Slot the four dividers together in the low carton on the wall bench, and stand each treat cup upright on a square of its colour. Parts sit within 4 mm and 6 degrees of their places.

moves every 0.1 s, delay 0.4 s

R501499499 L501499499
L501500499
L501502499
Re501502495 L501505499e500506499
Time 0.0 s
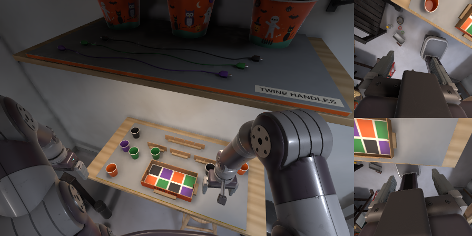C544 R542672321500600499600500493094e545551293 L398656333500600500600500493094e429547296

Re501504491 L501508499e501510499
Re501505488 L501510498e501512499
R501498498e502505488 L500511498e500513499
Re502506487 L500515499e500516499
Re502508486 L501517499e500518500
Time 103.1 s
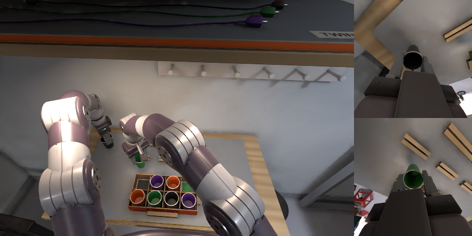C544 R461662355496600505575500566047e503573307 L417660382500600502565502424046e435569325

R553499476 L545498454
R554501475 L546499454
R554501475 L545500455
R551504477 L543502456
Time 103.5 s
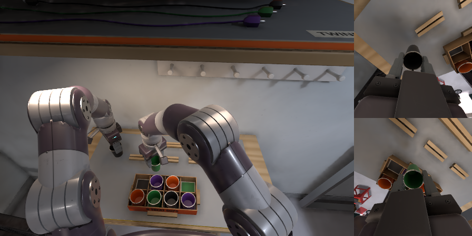C544 R481656346496600504575500566047e515556300 L434656364499600501566502424046e444554314

R545509480499500500500 L539504460499500500500
R530512487 L528508472
R515513493 L516510484
R504509498 L507507493
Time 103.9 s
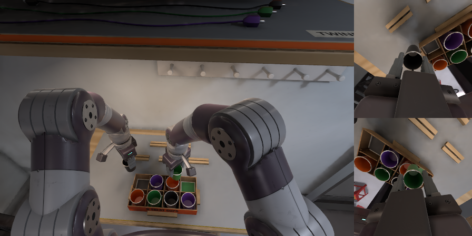C544 R503656336496600504575501566047e527547294 L453656346499600501566502424046e454546302

hold
hold
L500499498
hold
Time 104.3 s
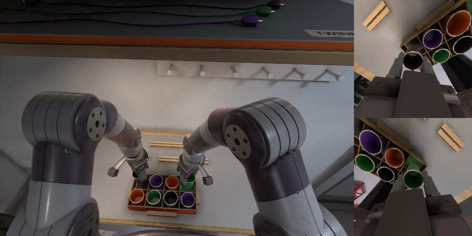C544 R513661331495600503575501566047e532546293 L463659336499600501566501424046e459544297

R501499499
hold
L500500499
hold
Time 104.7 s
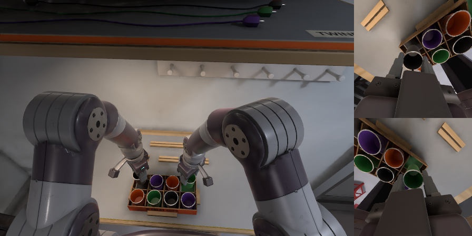C544 R513661331496600503575501566047e532546293 L463659336499600501566501424046e459544297

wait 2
R500507499 L500506499
R500515499500499499500 L499515499
R500524500 L499524499
R500527500 L500528499
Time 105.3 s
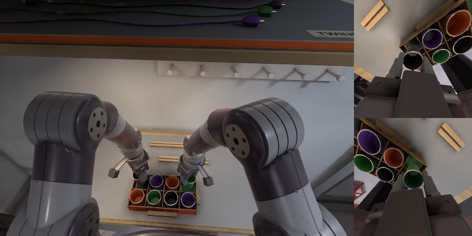C544 R513661331496600503575501566047e532546293 L463660336499600500565501424046e459544297

R500523500 L500523499
R500515499 L500514499
L500506499
hold
